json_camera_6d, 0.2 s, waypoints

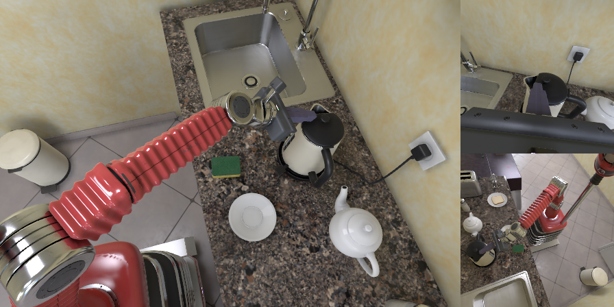R 218 -102 746, 80 -5 60, 33 87 -37, 0. Camera 1784, 2 -40 -92
{"arm": {"position": [0.218, -0.102, 0.746], "rotation": [0.506, -0.494, -0.707, 0.329, 0.868, -0.371], "gripper": 0.000}}

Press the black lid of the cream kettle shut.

{"arm": {"position": [0.213, -0.108, 0.723], "rotation": [0.521, -0.495, -0.695, 0.329, 0.868, -0.372], "gripper": 0.040}}
